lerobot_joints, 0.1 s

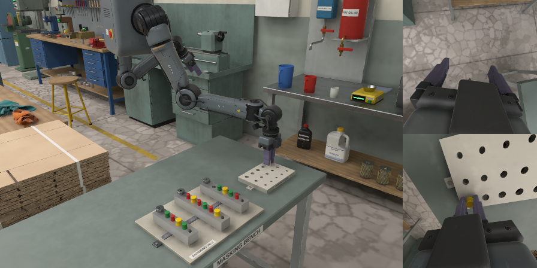R joints 15 12 40 68 17 -87 13, 401 -588 852, 0 0 -100, -95 -32 0, 17. L joints -9 -5 4 135 -45 -92 38, 430 202 1084, 57 0 -82, 0 -100 0, 94. Torso joints 577. Base. Camera -405 -1616 1526, 40 83 -39, 90 -44 -2
{"right_j1.pos": 15.1, "right_j2.pos": 11.9, "right_j3.pos": 40.0, "right_j4.pos": 68.1, "right_j5.pos": 17.0, "right_j6.pos": -87.0, "right_j7.pos": 13.0, "right_grip.pos": 18, "left_j1.pos": -9.3, "left_j2.pos": -5.3, "left_j3.pos": 4.1, "left_j4.pos": 135.2, "left_j5.pos": -45.0, "left_j6.pos": -91.7, "left_j7.pos": 38.5, "left_grip.pos": 100, "t1.pos": 577.2, "forward.pos": 0.0, "left.pos": 0.0, "turn_left.pos": 0.0}

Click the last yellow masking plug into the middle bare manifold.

{"right_j1.pos": 14.7, "right_j2.pos": 12.0, "right_j3.pos": 39.5, "right_j4.pos": 69.8, "right_j5.pos": 17.3, "right_j6.pos": -88.5, "right_j7.pos": 13.0, "right_grip.pos": 0, "left_j1.pos": -9.3, "left_j2.pos": -5.3, "left_j3.pos": 4.1, "left_j4.pos": 135.2, "left_j5.pos": -45.0, "left_j6.pos": -91.7, "left_j7.pos": 38.5, "left_grip.pos": 100, "t1.pos": 577.2, "forward.pos": -0.1, "left.pos": 0.0, "turn_left.pos": 0.0}
